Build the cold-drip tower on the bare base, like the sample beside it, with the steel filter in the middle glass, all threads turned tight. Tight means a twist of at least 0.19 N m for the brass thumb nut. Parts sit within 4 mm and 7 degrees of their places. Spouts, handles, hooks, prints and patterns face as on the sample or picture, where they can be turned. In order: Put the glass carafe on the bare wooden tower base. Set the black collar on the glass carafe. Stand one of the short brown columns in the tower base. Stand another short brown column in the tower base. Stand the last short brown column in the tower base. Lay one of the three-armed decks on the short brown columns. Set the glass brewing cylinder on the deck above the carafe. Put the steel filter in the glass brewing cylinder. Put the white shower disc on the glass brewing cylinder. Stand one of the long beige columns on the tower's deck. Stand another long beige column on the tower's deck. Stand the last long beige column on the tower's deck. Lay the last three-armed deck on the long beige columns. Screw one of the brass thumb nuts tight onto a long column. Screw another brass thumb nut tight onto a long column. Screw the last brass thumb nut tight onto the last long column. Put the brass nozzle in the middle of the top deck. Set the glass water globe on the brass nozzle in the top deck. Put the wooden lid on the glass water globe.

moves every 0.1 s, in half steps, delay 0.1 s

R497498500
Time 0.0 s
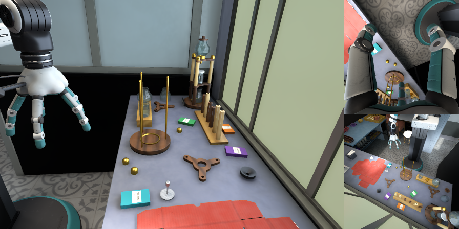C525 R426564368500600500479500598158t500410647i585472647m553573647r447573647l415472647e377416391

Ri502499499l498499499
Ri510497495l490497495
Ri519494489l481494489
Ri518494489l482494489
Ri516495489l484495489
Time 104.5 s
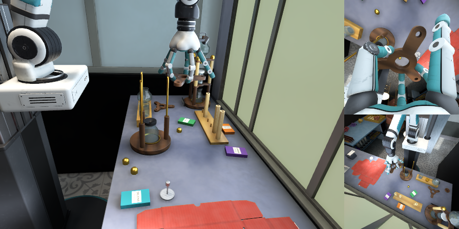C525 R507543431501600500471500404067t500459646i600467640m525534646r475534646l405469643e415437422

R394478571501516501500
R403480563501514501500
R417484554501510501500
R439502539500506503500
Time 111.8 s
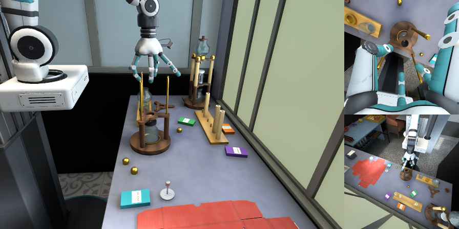C525 R479549456502600501464502407072t500456647i613463629m526536647r474536647l388464630e398434421

R472464598504490499500
R470484613506490497500
R468502617506488497500
R469516612506488497500
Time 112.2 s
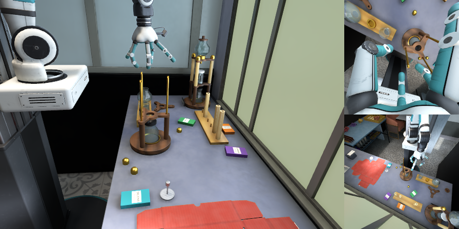C525 R473544479504600504471505404072t500456647i613463629m526536647r474536647l388464630e398434423

R472540595506490497500
R478562577506492497500
R485588552506494497500
R490608531504494499500
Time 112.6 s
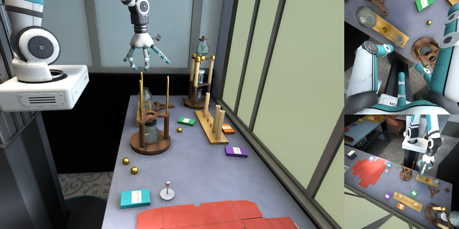C525 R469557497506600507477508403072t500456647i613463629m526536647r474536647l388464630e406436432

R495620512
R499620501501498499500
R499606496
R497586494
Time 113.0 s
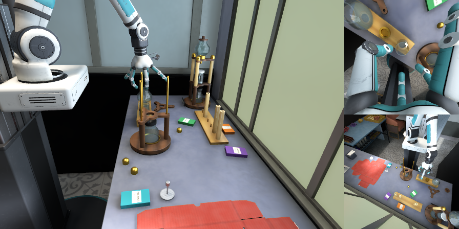C525 R468581499506600507479508403072t500456647i613463629m526536647r474536647l388464630e418442445

R499562496
R499540496
R500518497
hold
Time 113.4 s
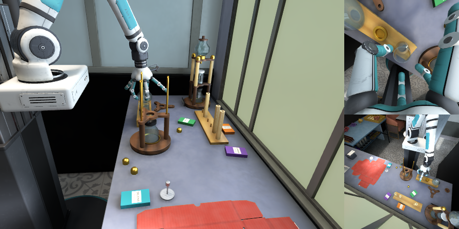C525 R468591499506600508479509403072t500456647i613463629m526536647r474536647l388464630e423445451

R499498499
hold
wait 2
R499512499
R500526497
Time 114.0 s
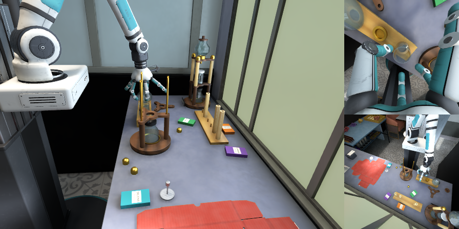C525 R468591499506599508479509403072t500456647i613463629m526536647r474536647l388464630e424446451

R499542496501502499500
R497550497
R497544497
R499530499
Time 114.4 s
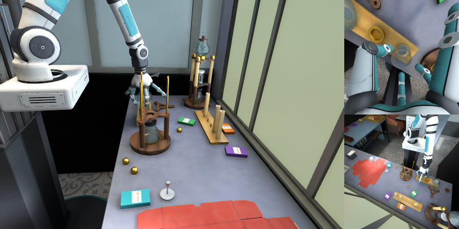C525 R468601499507599508478509403072t500456647i613463629m526536647r474536647l388464630e429451457

R500514497
hold
R499498499500502500500
hold
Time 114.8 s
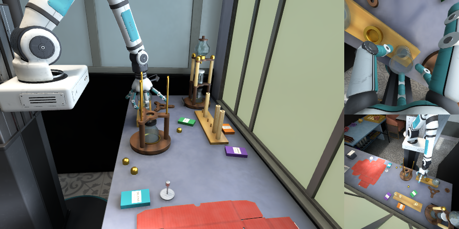C525 R468604499507599508478510403072t500456647i613463629m526536647r474536647l388464630e430452458

hold
R497498497500498500500t500502500m499498500r501498500
R497500497500496500500t500505500m497495500r503496500
Rr503496500
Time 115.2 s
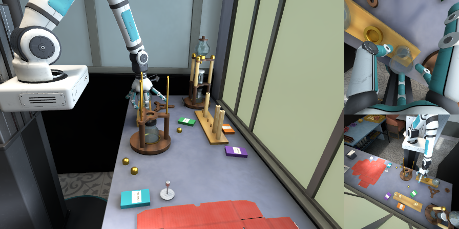C525 R468604499507599508478509403070t500457647i613463629m525536647r474535647l388464630e430452458

R500498497t500505500m497496500r503496500
Rt500505500m497496500r503496500
Rt500505500m497496500r503496500
R499498499t500505500m497496500r503496500
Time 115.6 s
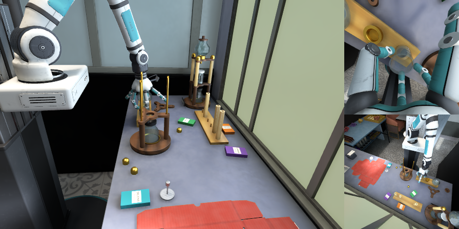C525 R468604499506599508479509403060t500462647i613463629m522531647r478531647l388464630e430452458

Rt500505500m497496500r503495500
Rt500502499m499498499r502498499
Rt500507497i496501503m496494497r504494497l502500501
R499496499t500512495i494502505m494491496r507491496l505502504
R499482499t500514494i494502505m493490495r507490495l507502506
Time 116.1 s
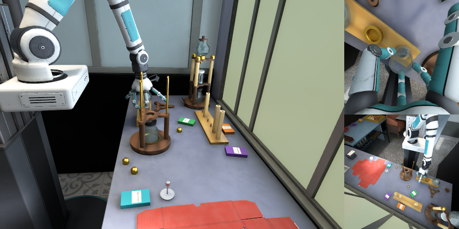C525 R468604499506599508479509403054t500465647i612464630m521528647r479528647l388464630e430452458

R499462499i494502505m493490496r507490496l506502505
R497436497t500513495i494502505l504501503
R499414496i494502505l503501502
R500390497i494502504r507490496
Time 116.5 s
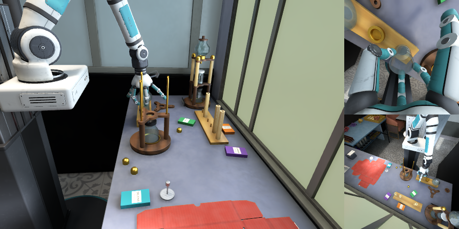C525 R468594499507599508479509403052t500466646i604466636m520528646r480528646l399467639e424446451

R499376499i494502504
R499370499i493502504
R499376496500496500500i493502504l498499498
R500392494500482500500i493502504m492490496
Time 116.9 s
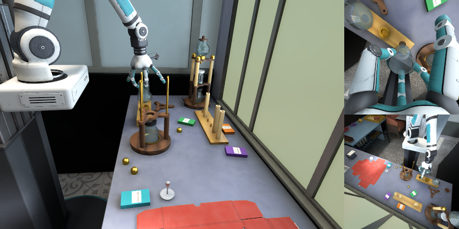C525 R468572499507599508479510403052t500466646i598468640m520528646r480528647l403468642e413439440

R502410493500466500500i494502503
R503422489500450500500
R505428482500438500500
R507436475499434501500
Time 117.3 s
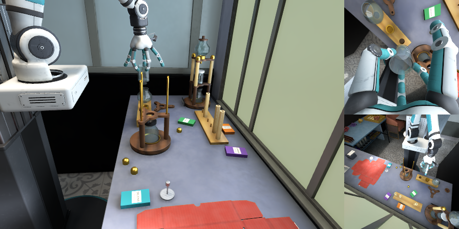C525 R468550497505599510508510401052t500466646i590471644m520528646r480528647l405469643e403435428

R509444471499434501500
R507452466500434500500
R508456464500432500500
R509462459500432500500
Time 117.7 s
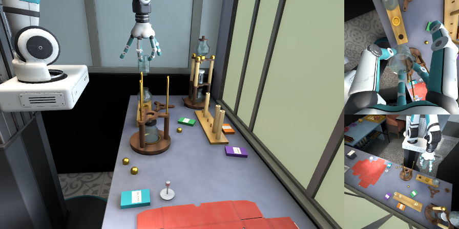C525 R470538491499599511554510416052t500466646i590471645m520528646r479528647l405469643e399434424

R513466458500432500500
R512470457500430500500
R511472455499430499500
R512476454499430499500
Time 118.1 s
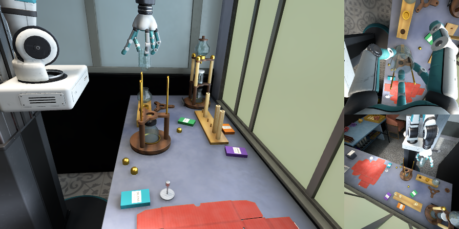C525 R472532482494599509588510454052t500466646i590471645m520528646r479528647l405469643e397434422

R512478454500430500500
R512480451500430500500
R512480451499430499500
R512480451499428499500
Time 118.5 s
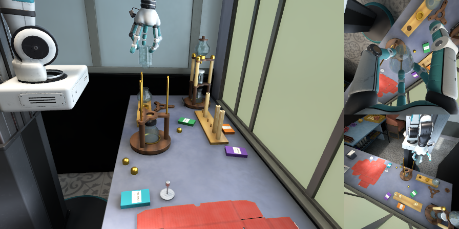C525 R475527472491599505600509503052t500466646i590471645m520528646r479528647l405469643e396434421

R512480451499428501500
R514484447499430501500
R514490444500430500500
R514500444499430499500i499500501m493490496r508491496l495499497
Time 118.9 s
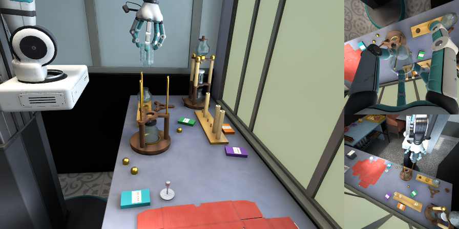C525 R478524463489599500588509547052t500466646i590471645m520528646r479528647l405469643e396434420

R514514444499430499500
R512536451500430500500
R508558461500430500500
R504578475499438499500
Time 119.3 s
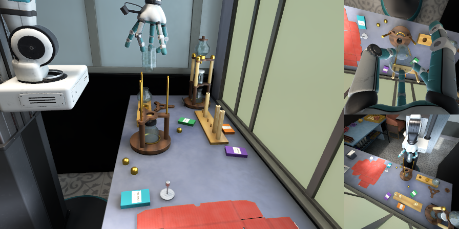C525 R481527452491599495553509585052t500466646i589471645m520528646r480528647l401468641e396434420

R502594487499450499500
R500610494500472500500
R500618497
R499608499
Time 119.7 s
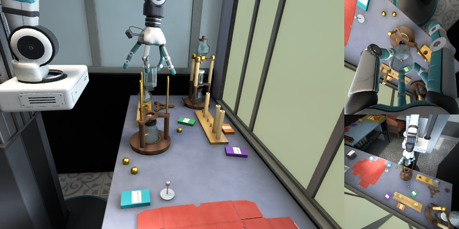C525 R482551449493599492519509598052t500466646i589471645m520528647r480528647l401468640e407435424

R497590500
R499564499
R497540497
R497518497
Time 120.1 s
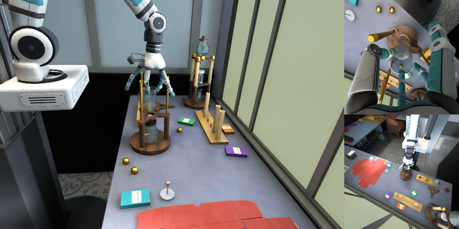C525 R482569449493599492519509598052t500466646i589471645m520528647r480528647l401468640e416437428

hold
hold
hold
hold
hold
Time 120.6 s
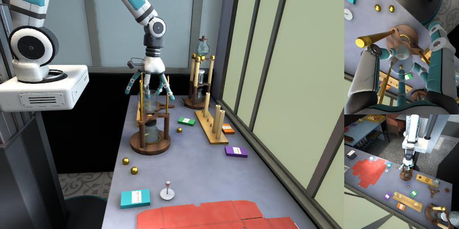C525 R482570449493599492520509598052t500466646i589471645m520528647r480528647l401468640e416438428

R499500499
R497504500
R497508500
R497510497
R499510496
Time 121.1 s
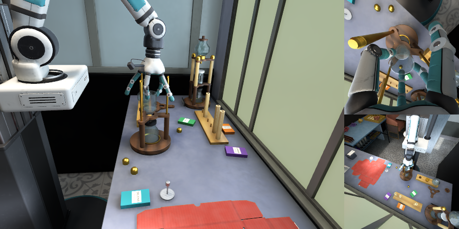C525 R481572449493599492520509598052t500466646i589471645m520528647r480528647l401468640e418438428

R500510497
R499510499
R499508499
R497508497
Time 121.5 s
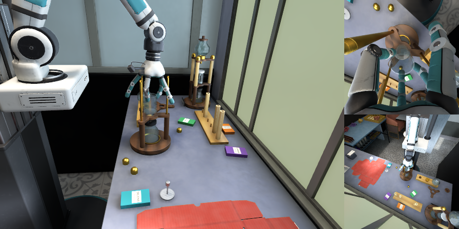C525 R481574449493599492520509598052t500466646i589471645m520528647r480528647l401468640e419439429

R497510497
R497510497
R499508499
R500504497
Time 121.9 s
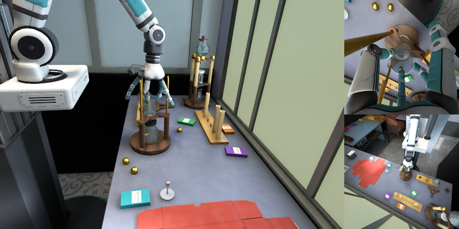C525 R481577449493599492520509598052t500466646i589471645m520528647r480528647l401468640e421439430

hold
Rm491490496r507490496
hold
Rt500509497m493493497r505492497
Rt500503499m498497499r502498499
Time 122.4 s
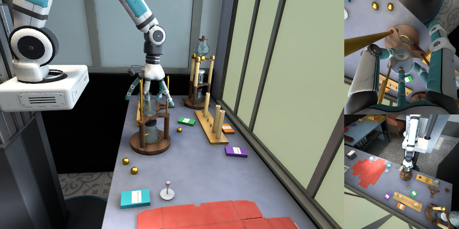C525 R481577449493599492520509598052t500466646i589471645m520528647r480528646l401468640e421439430

R499498499t500499500m501500500r500501500
Rm501501500
R499496499m501501500r500501500
Rt500499500r500501500
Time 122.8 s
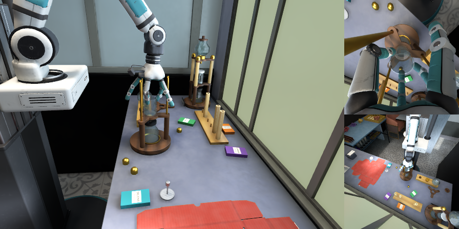C525 R481576449493599492520509598055t500464646i589471645m522529647r479529647l401468640e421439430

R497494497t500497500m502502500r498503500
R497486497t500494500i508498496m503504500r497504500l496499497
R497476497i513496492l494498496
R499468499t500497500i516495489l489496491
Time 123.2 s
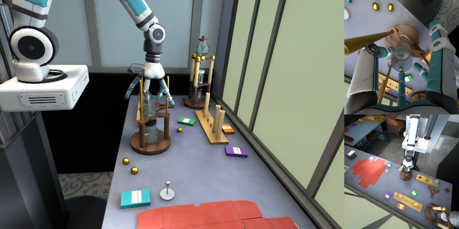C525 R481574449493599492520509598064t500459647i595469643m524532647r477533647l399467639e419438429

R499470499i515495489l491497493
R500480497i511496491l492497493
Ri507498494
Ri505499496l497499497
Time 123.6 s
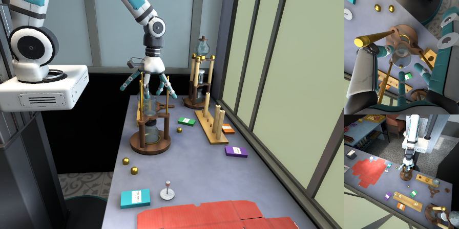C525 R481570449493599492520509598066t500459647i610464632m525533647r476533647l389464631e416438428

hold
R497496497t500502500m498498500r501498500
R497484497t500505500m496495500r503495500
R497468497t500508500m494493500r505492500
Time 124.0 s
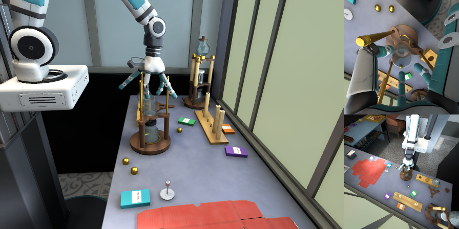C525 R481569449493599492520509598065t500459647i613464629m524532647r477533647l390464632e416438428

R500444494501504499500t500510500m493491500r506491500
R502430487500508497500t500511500m493491500r507490500
R506430473500510497500t500512500m493490500r507491500
R508444458500512500500t500505500m496495499r504495499
